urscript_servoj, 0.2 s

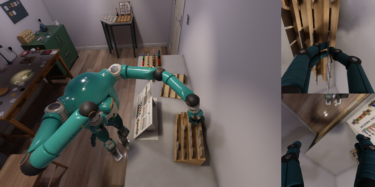R joints 104 57 -50 112 115 -110 -5, 352 -119 366, 0 0 -100, 0 100 0, 126, tips 0 -75 146, 12 74 147, -12 74 147. L joints 90 55 -68 57 -103 83 54, 660 359 202, 25 16 -95, 81 51 30, 0, tips 0 7 144, 12 -6 146, -12 -6 146. Torso joints 477. Base. Camera 744 -174 1041, -49 43 -76, 73 68 -8
servoj([1.8227, 0.9952, -0.8776, 1.9561, 2.0109, -1.9240, -0.0788]) # right
rq_move(0) # right
set_thumb([0.000, -0.075, 0.146]) # right
set_index([0.012, 0.074, 0.147]) # right
set_middle([-0.012, 0.074, 0.147]) # right
servoj([1.5783, 0.9585, -1.1918, 0.9867, -1.7949, 1.4536, 0.9380]) # left
rq_move(255) # left
set_thumb([0.000, 0.007, 0.144]) # left
set_index([0.012, -0.006, 0.146]) # left
set_middle([-0.012, -0.006, 0.146]) # left
set_torso([0.477])
set_base([0.000, 0.000, 0.0000])

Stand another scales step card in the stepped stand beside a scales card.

servoj([1.8228, 0.9937, -0.8785, 1.9537, 2.0097, -1.9243, -0.0802]) # right
servoj([1.5785, 0.9359, -1.1941, 0.9299, -1.7960, 1.4398, 0.9040]) # left
set_thumb([0.000, -0.018, 0.127]) # left
set_index([0.012, 0.014, 0.134]) # left
set_middle([-0.012, 0.016, 0.134]) # left
set_base([0.000, 0.000, 0.0001])
